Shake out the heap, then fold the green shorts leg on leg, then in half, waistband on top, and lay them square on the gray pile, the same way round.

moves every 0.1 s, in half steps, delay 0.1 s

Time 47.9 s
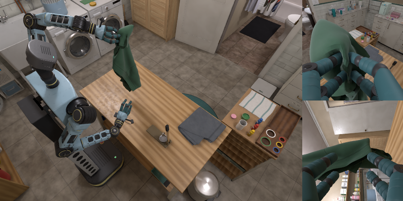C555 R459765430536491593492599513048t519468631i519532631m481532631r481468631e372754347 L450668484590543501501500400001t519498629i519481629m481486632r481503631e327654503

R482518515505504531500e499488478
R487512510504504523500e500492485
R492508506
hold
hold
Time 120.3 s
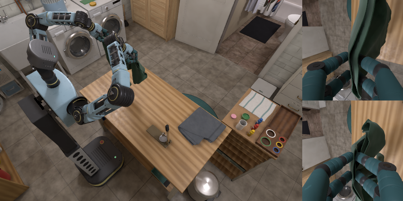C555 R472689466539583539441555441000t519495632i519510633m481509632r481493631e465660370 L421690515538584539441555441000t520503632i519488632m481492632r481508632e326657506

hold
hold
hold
hold
hold
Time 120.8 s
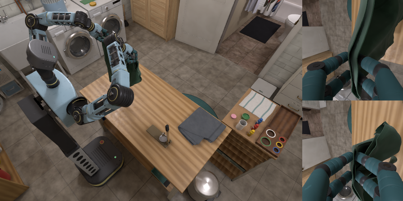C555 R472690466539583539441555441000t519495632i519510633m481509632r481493631e465660370 L422690515538583539441555441000t520503632i519488632m481492632r481508632e326657506

hold
hold
hold
hold
hold
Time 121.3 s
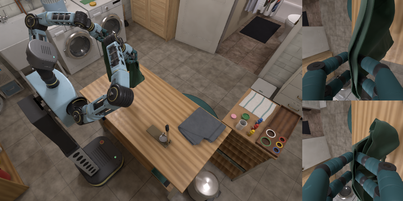C555 R472689465539583539441555441000t519495632i519510633m481509632r481493631e465660370 L421690515539583540441555441000t520503632i519488632m481492632r481508632e326657506

hold
hold
hold
hold
hold
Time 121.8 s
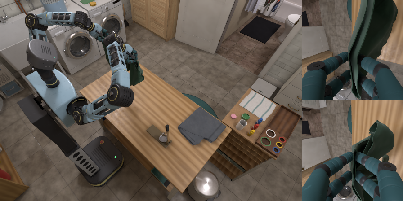C555 R472689466539583539441555441000t519495632i519510633m481509632r481493631e465660370 L421690515539583539441555441000t520503632i519488632m481492632r481508632e326657506

hold
hold
hold
hold
hold
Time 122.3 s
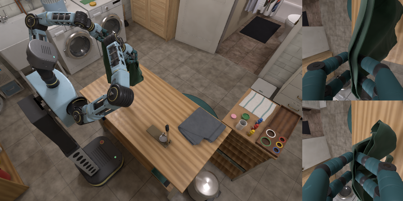C555 R472689466539583539441555441000t519495632i519510633m481509632r481493631e465660370 L421690515539583539441555441000t520503632i519488632m481492632r481508632e326657506

hold
hold
hold
hold
hold
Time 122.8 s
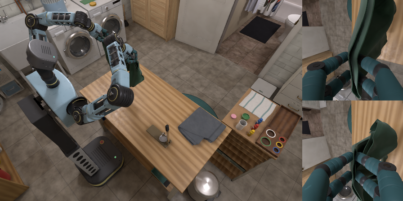C555 R472689466539583539441555441000t519495632i519510633m481509632r481493631e465660370 L421690515539583539441555441000t520503632i519488632m481492632r481508632e326657506

hold
hold
hold
hold
hold
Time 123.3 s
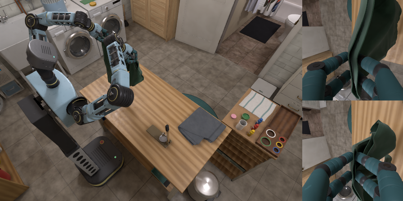C555 R472689466539583539441555441000t519495632i519510633m481509632r481493631e465660370 L421690515539583539441555441000t520503632i519488632m481492632r481508632e326657506

hold
hold
hold
hold
hold
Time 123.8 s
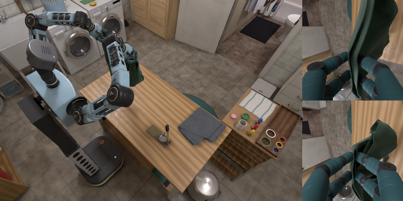C555 R472689466539583539441555441000t519495632i519510633m481509632r481493631e465660370 L421690515539583539441555441000t520503632i519488632m481492632r481508632e326657506

hold
hold
hold
hold
hold
